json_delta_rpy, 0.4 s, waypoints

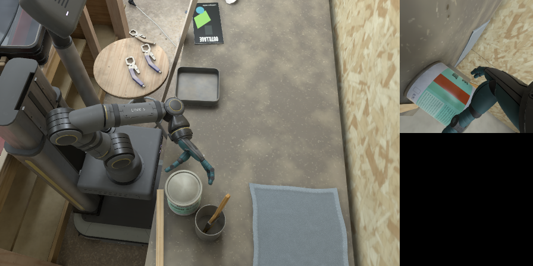R 322 -117 91, -17 -96 -21, 98 -17 0, 81, tips 13 -27 93, 18 106 93, 4 107 95. Camera 365 -435 1015, -2 46 -89, 99 11 3

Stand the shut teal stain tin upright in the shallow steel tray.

{"arm": {"position": {"x": -4.7, "y": -28.4, "z": -0.2}, "rotation": {"roll": -0.3, "pitch": -0.1, "yaw": -0.3}, "thumb": {"thumb_x": 0.2, "thumb_y": -0.4, "thumb_z": -0.6}, "index": {"index_x": -0.1, "index_y": 0.3, "index_z": -0.2}, "middle": {"middle_x": 0.1, "middle_y": 0.2, "middle_z": -0.2}}}
